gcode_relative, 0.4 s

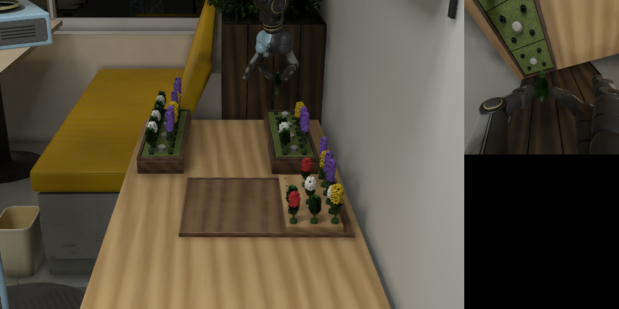R 923 -18 194, 27 22 -94, -62 78 0, 25, tips 0 -24 175, 30 102 174, 0 24 177, -30 98 175. Base. Camera -224 -1707 780, 46 80 -39, 87 -50 0

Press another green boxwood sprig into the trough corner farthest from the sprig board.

G91 G1 X9.0 Y14.0 Z-29.9 A0.1 B0.1 C1.8 S10.3
